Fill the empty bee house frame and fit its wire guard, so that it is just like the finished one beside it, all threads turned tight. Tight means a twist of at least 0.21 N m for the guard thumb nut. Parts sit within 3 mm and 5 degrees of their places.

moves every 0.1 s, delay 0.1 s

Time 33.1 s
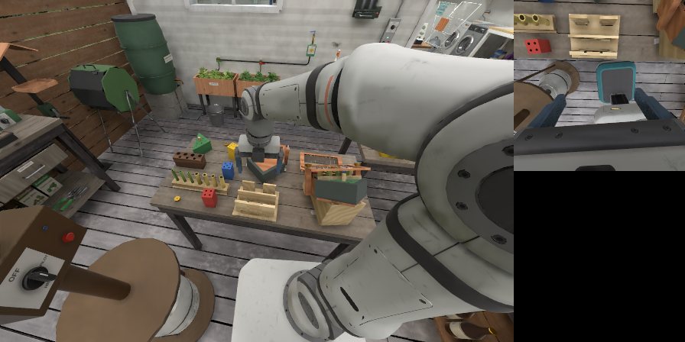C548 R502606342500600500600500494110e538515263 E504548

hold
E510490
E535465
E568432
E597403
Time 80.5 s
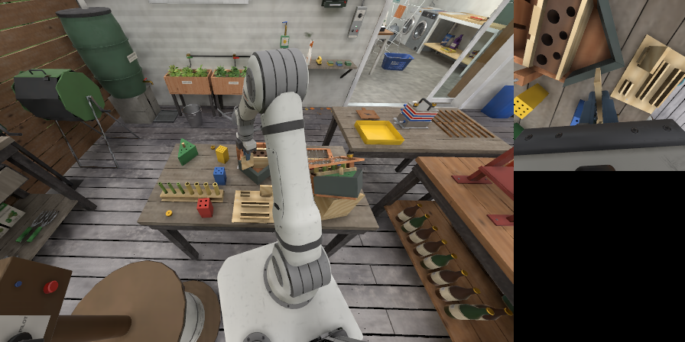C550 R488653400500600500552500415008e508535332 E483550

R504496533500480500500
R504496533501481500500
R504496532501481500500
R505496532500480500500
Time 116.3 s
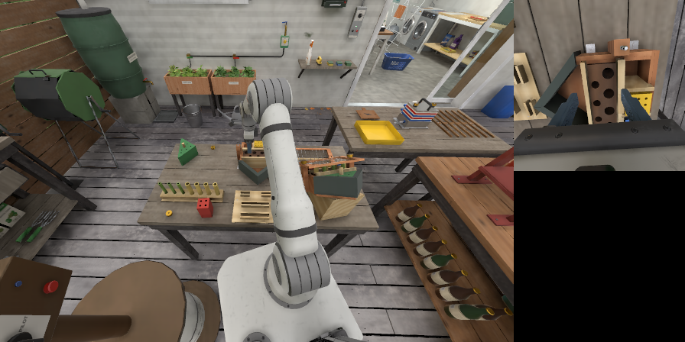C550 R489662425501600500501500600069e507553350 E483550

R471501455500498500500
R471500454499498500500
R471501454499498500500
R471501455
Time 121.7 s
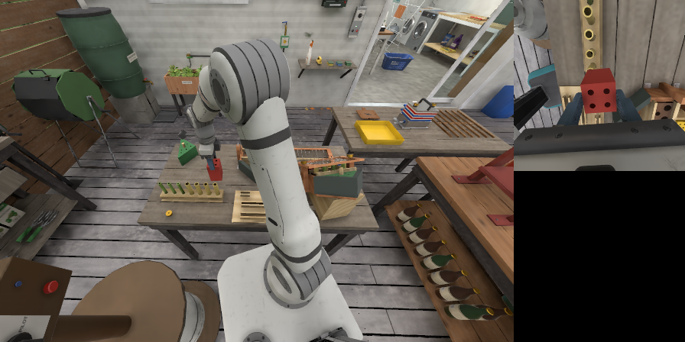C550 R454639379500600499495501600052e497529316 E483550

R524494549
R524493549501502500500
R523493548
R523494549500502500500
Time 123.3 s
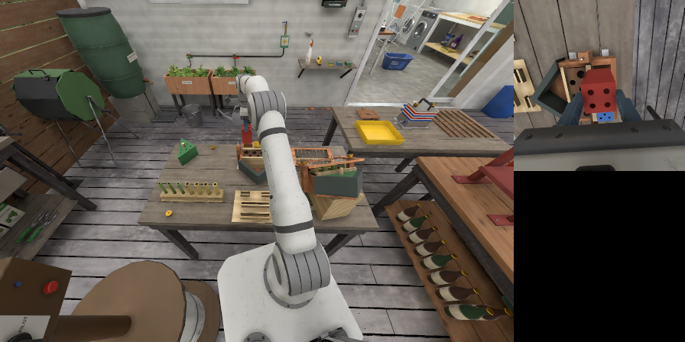C550 R486644447500600499503501600052e506565358 E483550

R501510500
hold
hold
R500499499
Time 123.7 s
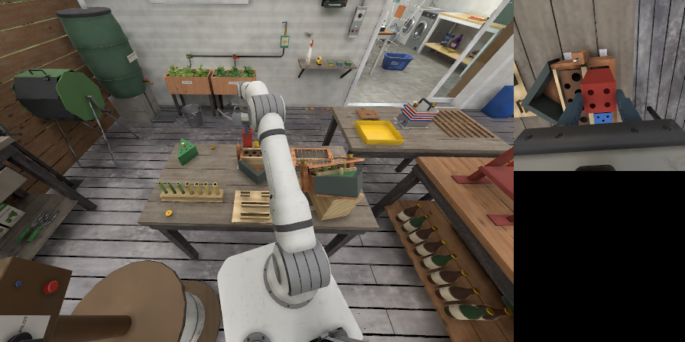C550 R487649448500600500503500600052e506568360 E483550

hold
R500501500
R500503500499500500500
R500505500
R500507500
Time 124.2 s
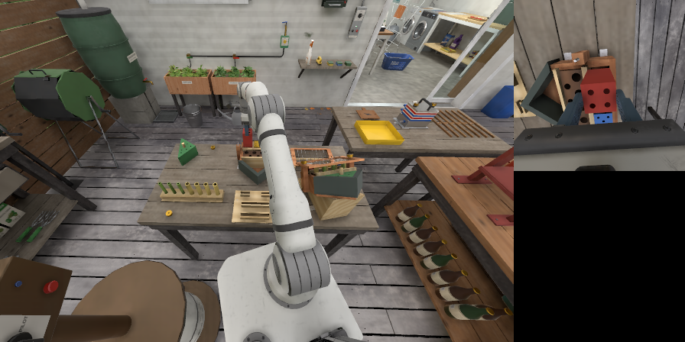C550 R487650448500600499503501600052e506568360 E483550

R500508500
R500508500
R500507500
R500507499
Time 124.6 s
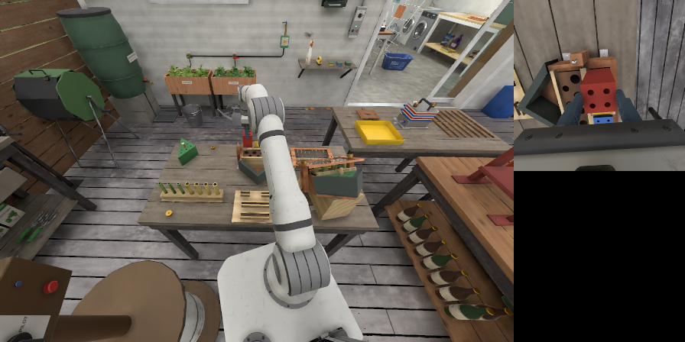C550 R487654448500600499503501600052e506570361 E483550

R500509499
R500512499
R500519500
R500525500
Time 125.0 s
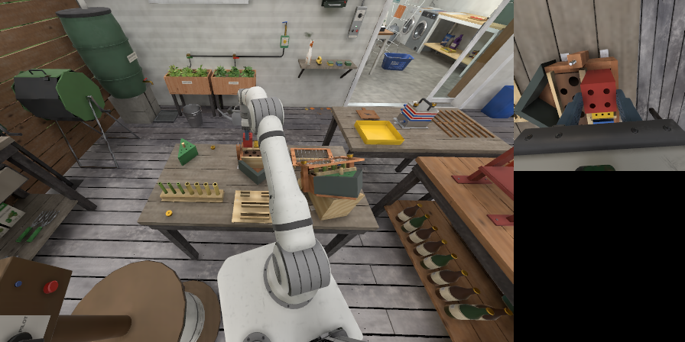C550 R486659447500600499503501600052e506571362 E483550

R500528500
R500527500
R500521499
R500514500
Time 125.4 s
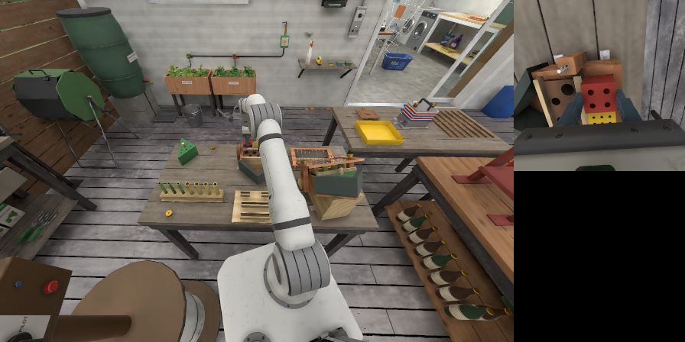C550 R486670448500600499503501600052e505576364 E483550

hold
R500502500
hold
hold
R500500499500500500510
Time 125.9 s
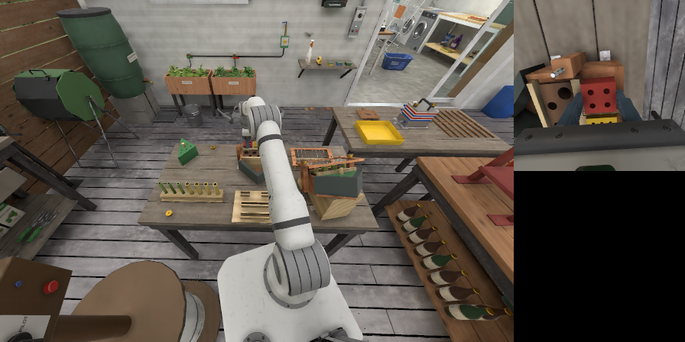C550 R486673448500600499503501600052e505578365 E483550

R500500500500500500508
hold
hold
R501495499
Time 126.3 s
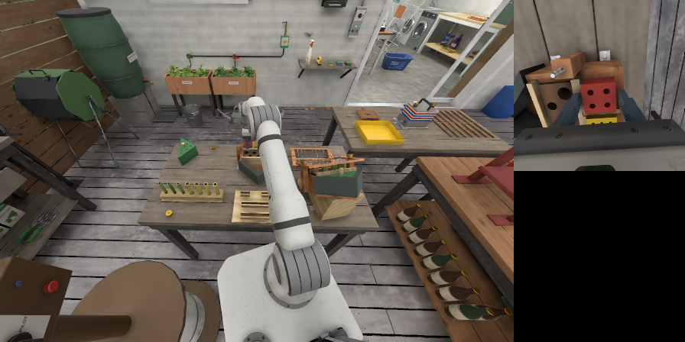C550 R486673448500600499503501600060e505578365 E483550

R501488499
R498477499500500500475
R493467497
R485464494500499500500
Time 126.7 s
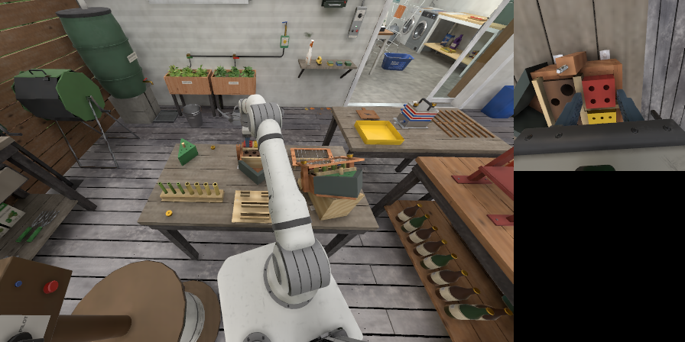C550 R486668447500600499503501600051e505576364 E483550

R475470490500498500500
R469481487500498500500
R467491486500498500500
R468497487500498500500
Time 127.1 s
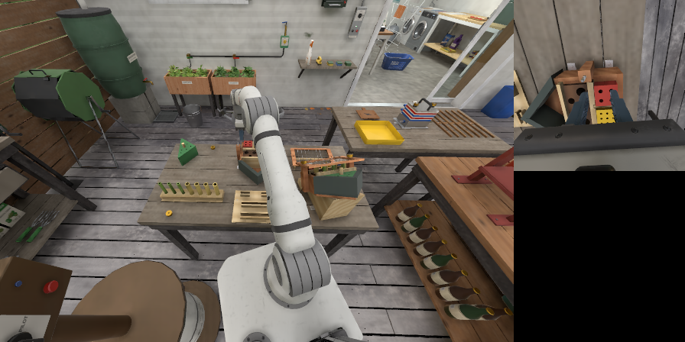C550 R477656444500600499501501600035e501569359 E483550

R470500488500498500500
R468503487500498500500
R461506484500497500500
R454508481500497500500
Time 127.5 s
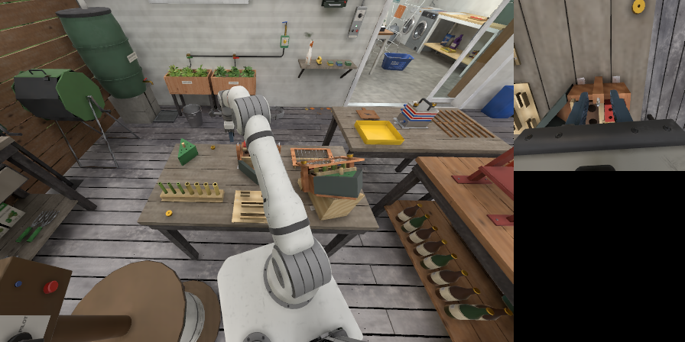C550 R464656438500600500498500600035e494567356 E483550

R450509480500497500500
R450509480500497500500
R450509480500496500500
R450509480500496501500
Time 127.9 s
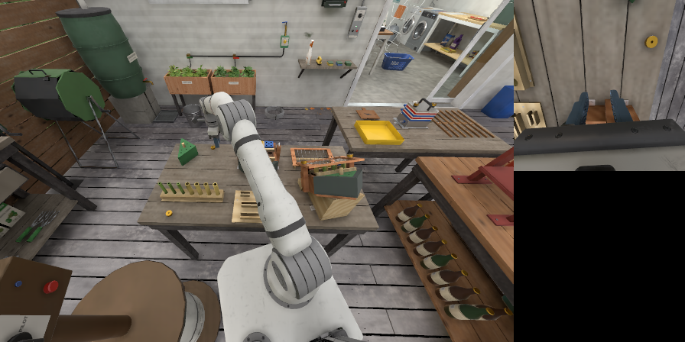C550 R443660430501600500493500600035e484570353 E483550

R450509480500497501500
R450509480500497500500
R450509479500497500500
R451509480500497500500
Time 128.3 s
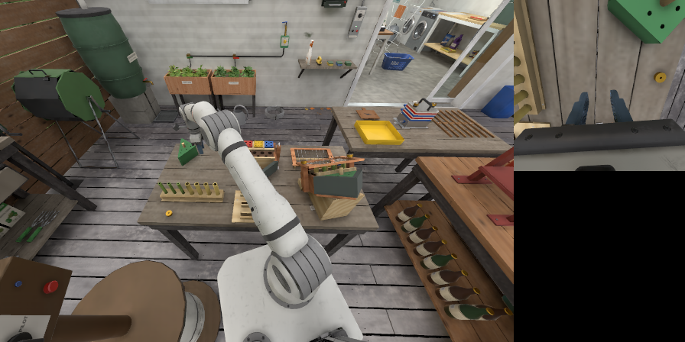C550 R422663422501600500488500599035e472577350 E483550

R454508481500497500500
R462507484500497500500
R473505489500498501500
R485502494500499501500
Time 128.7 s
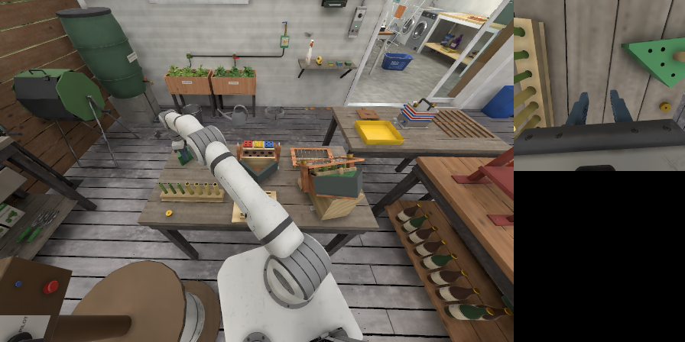C550 R403667414501600500484500599035e462587346 E483550

R494501498
hold
R500499500
hold
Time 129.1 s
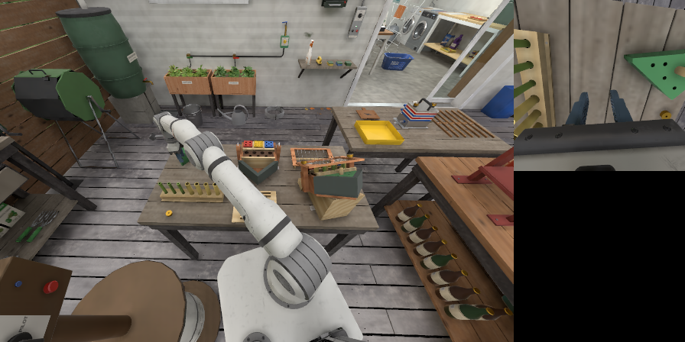C550 R399668412501600500483500599035e460591345 E483550

hold
hold
B505500500
B512500500
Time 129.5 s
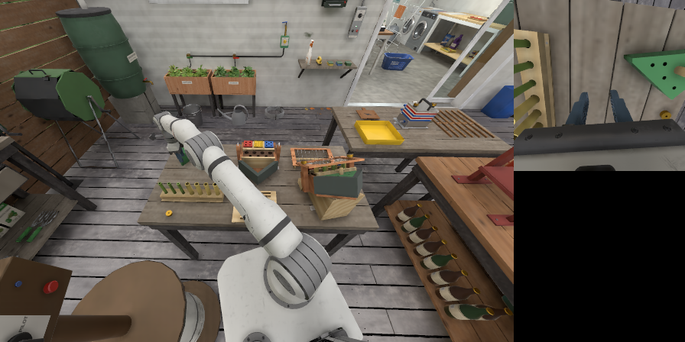C550 R399668413500600500483500599035e460590345 E483550

B520500500
B528500500
B534500500
B539500501
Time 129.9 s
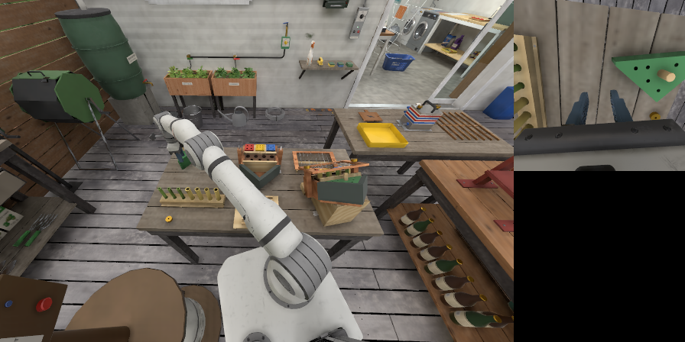C550 R399668413500600500483500599035e460590344 E483550

B541500501
B541500501
B539500501
B536500501
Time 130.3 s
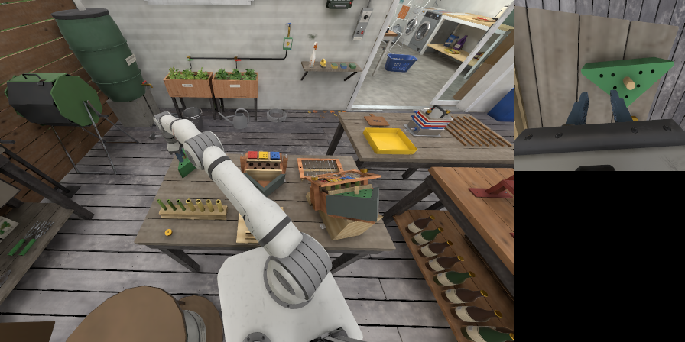C550 R399668412500600500483500599035e461590343 E483550

B530500501
B522500501
B514500501
hold
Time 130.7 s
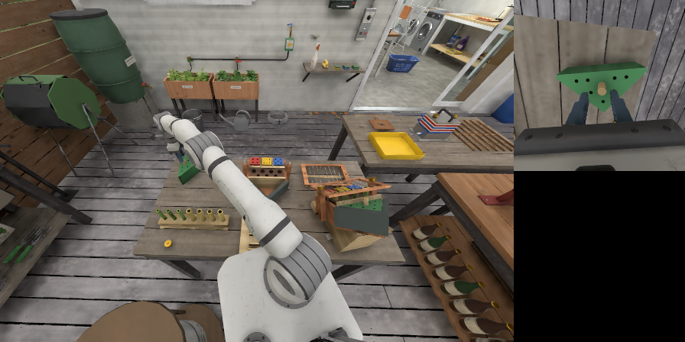C550 R399668412501600500483500599035e460590344 E483550

hold
hold
hold
hold
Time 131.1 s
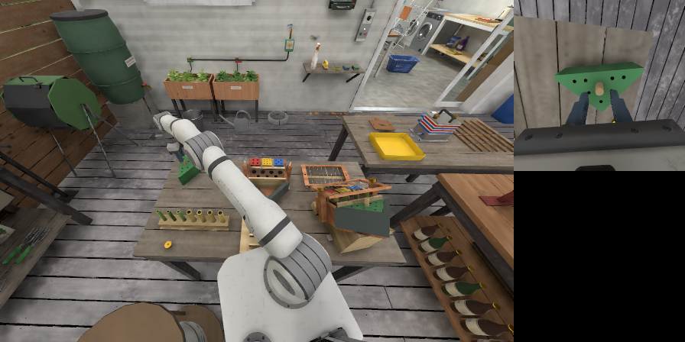C550 R399668413500600500483500599035e460590346 E483550

hold
R501504499 B500500500
R501510499
R501517500
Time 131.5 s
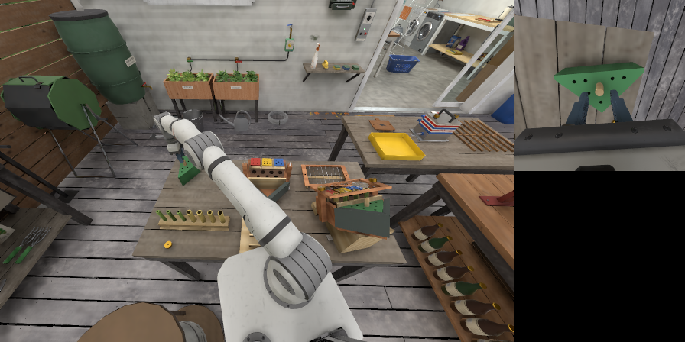C550 R399669412500600500483500599035e460590345 E483550

R501520500
R500518500
R500514499
R500507499
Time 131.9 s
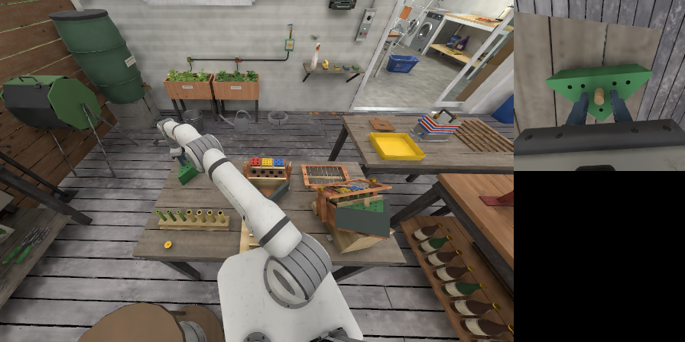C550 R399676412500600500483500599035e459594346 E483550

hold
hold
R500500500500500500466
hold
hold
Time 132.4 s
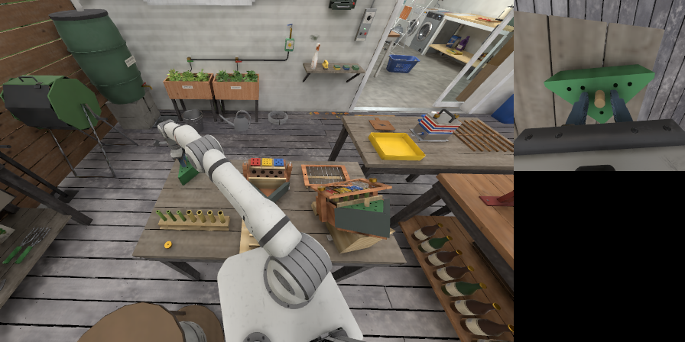C550 R399678412500600500483500599033e459595346 E483550

hold
hold
hold
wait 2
R501491500
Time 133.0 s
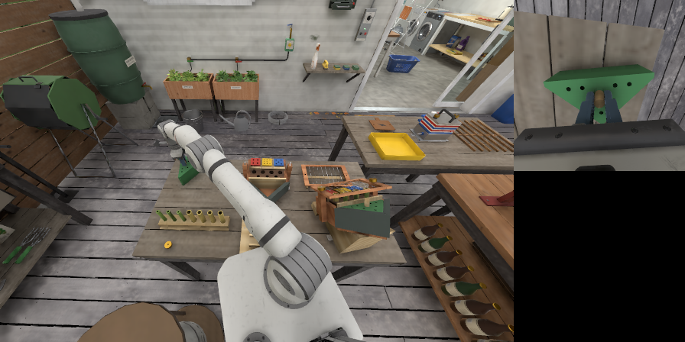C550 R399678412500600500483500599015e459595346 E483550

R503482499500501500500
R510470496500505500500
R520463493500509500500
R532465490500514500500
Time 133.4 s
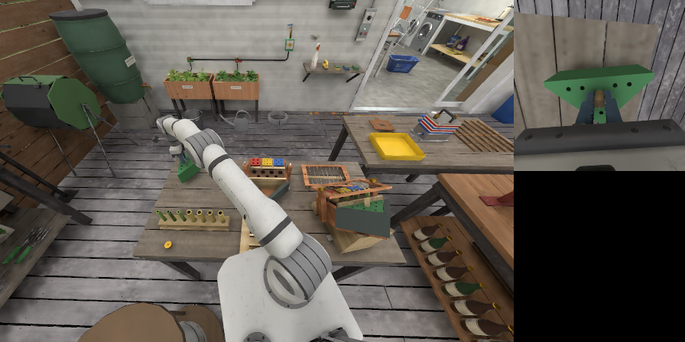C550 R402670411501600500488500599015e461588345 E483550

R541472486500518500500
R544477485500519500500
R544477485500519500500
R544478485500519499500
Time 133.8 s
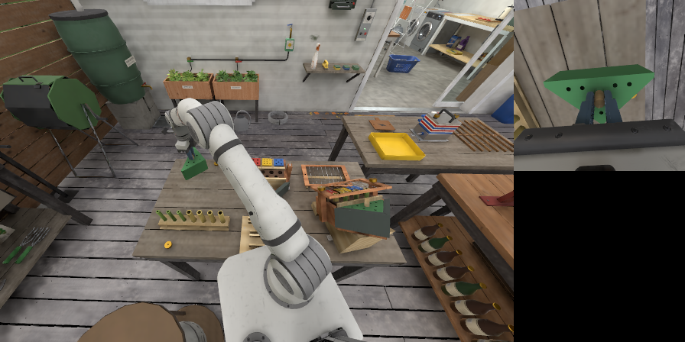C550 R418658406500600500513500599015e471564340 E483550

R544478485499520499500
R544477485499520500500
R544477485500519500500
R544477485500519500500
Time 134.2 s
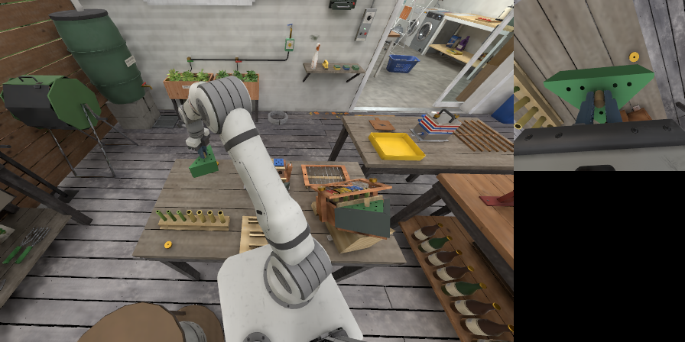C550 R437649399500600500541500591015e482548334 E483550

R544478485500519499500
R544478486499519499500
R543478486500519500500
R540480486500518500500
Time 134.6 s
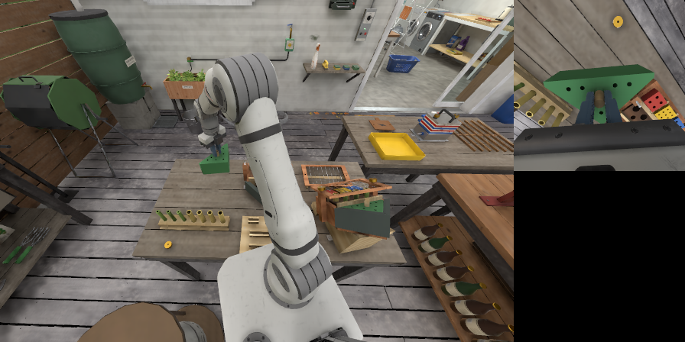C550 R456641393500600500565500576015e494535325 E483550

R537483487500517500500
R531489490499514499500
R527495492499512499500
R527499492500512500500
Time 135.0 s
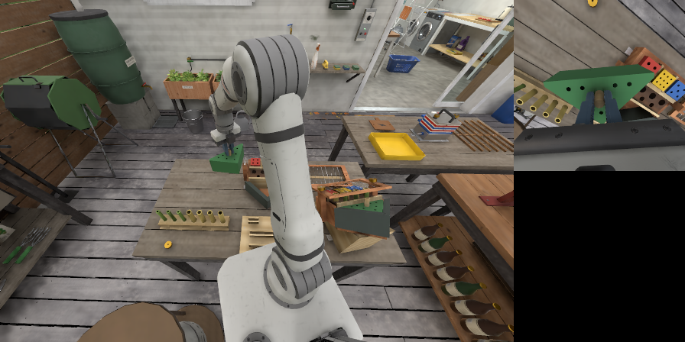C550 R471635388500600500581500559015e504528318 E483550

R530500490500513500500
R535503488500515500500
R538507487500517500500
R541509486500518500500
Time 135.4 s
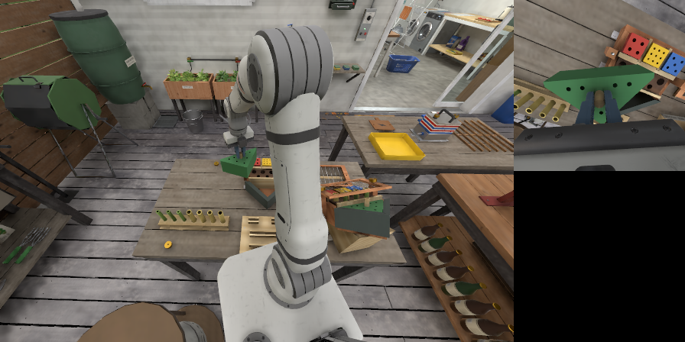C550 R484636384500600500591500541015e510524313 E483550

R543509485500519499500
R544509485500519499500
R543511486500519500500
R538516487500516500500
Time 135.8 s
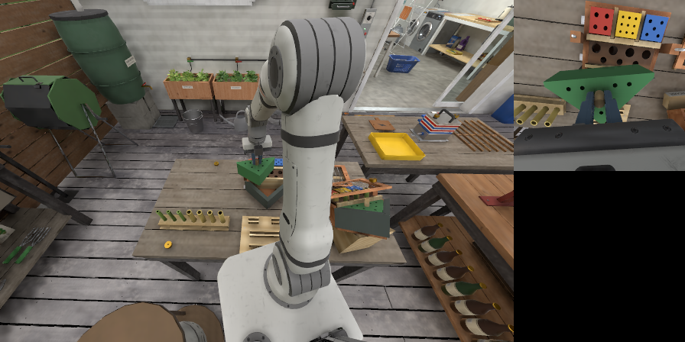C550 R502641377500600500599500514015e517522309 E483550

R530521489499513500500
R517522494499508499500
R507519498
R502510500
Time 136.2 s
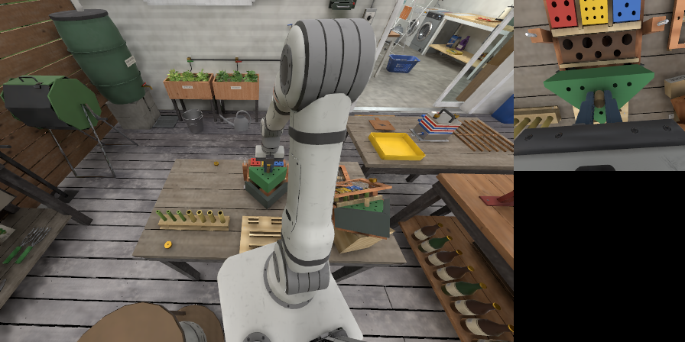C550 R513649374500600500600500498015e521522311 E483550

hold
hold
hold
R500501500500501501500
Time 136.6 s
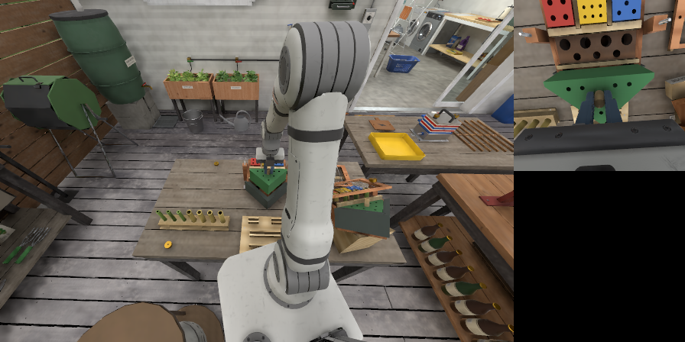C550 R513651374501600500600499498015e521523313 E483550

R500503500
R500505499
R500506499
R500507500
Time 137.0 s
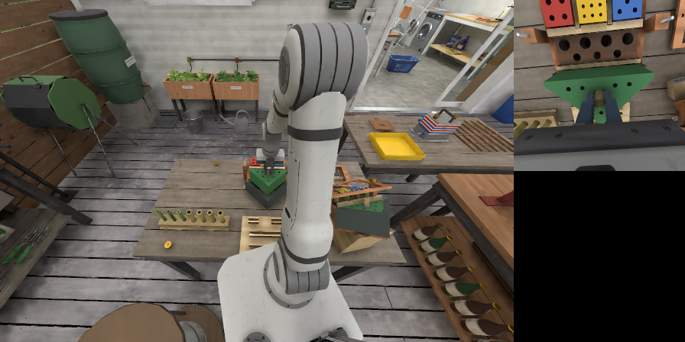C550 R513653374500600500600500497015e521524314 E483550

R500508500
R500508500
R500507500
R500508500
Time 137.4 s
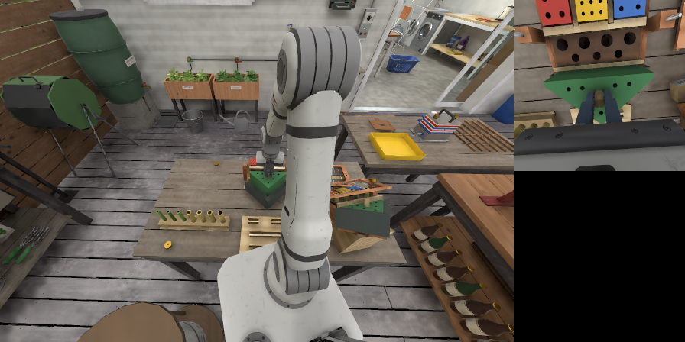C550 R513657374500600500600500497015e520525317 E483550

R500511499
R500518500
R500524500
R500528500
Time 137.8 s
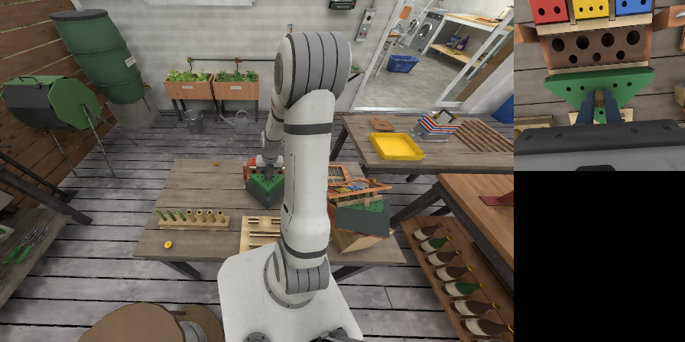C550 R513663374500600500600500497015e520527321 E483550

R500527500
R500522499
R500514499
R500506499
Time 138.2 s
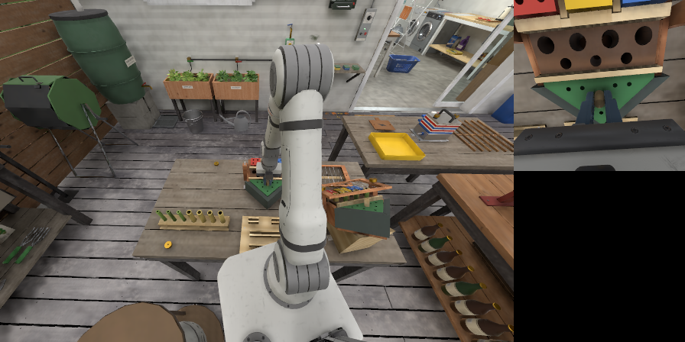C550 R513674374500600500600500497015e519533330 E483550

hold
hold
R500500500500500500510
R500500500500500500508
hold
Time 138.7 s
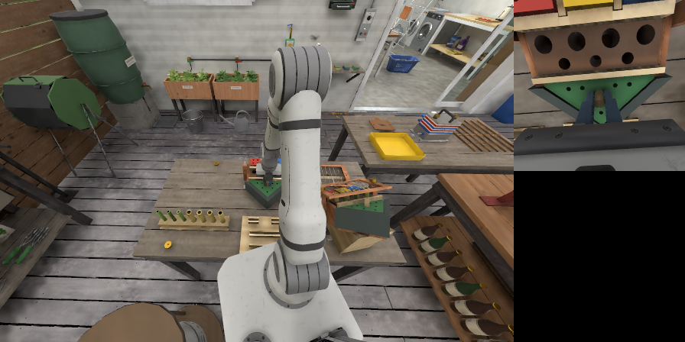C550 R513675374500600500600500497017e518534332 E483550

hold
R500496500
R500490500
R499480499
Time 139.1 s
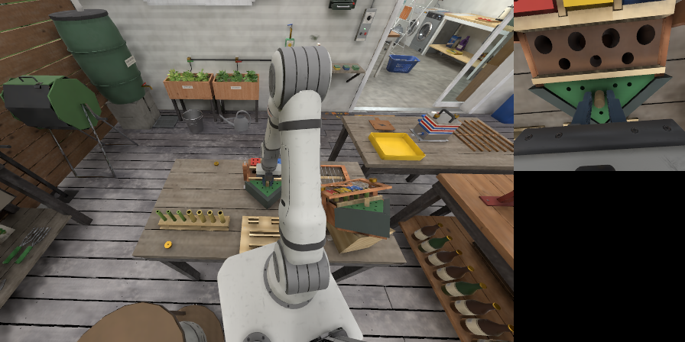C550 R513674374500600500600500497023e518533331 E483550

R498469497
R491468492500500500510
R481477485
R471489478
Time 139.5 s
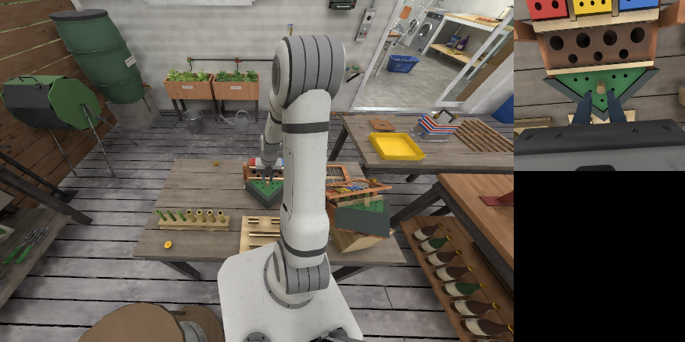C550 R511664372500600500600500497023e519528322 E483550

R464497472
R460502468
R458504467
R458504468
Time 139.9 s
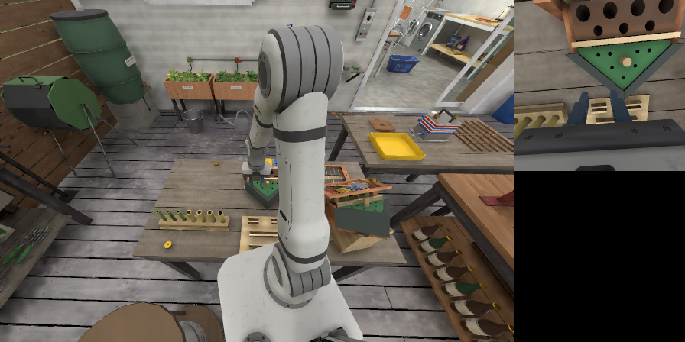C550 R497661361500600500600500497033e512524314 E483550

R459504468
R459505467
R458504467
R459504468
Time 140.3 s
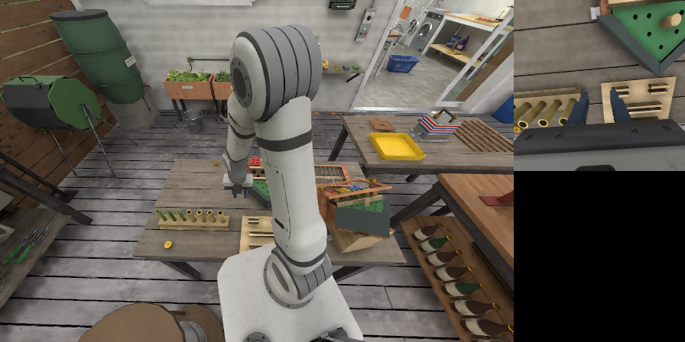C550 R480663348500600500600500497033e504524309 E483550

R462504470
R469504476
R478502483
R487501490
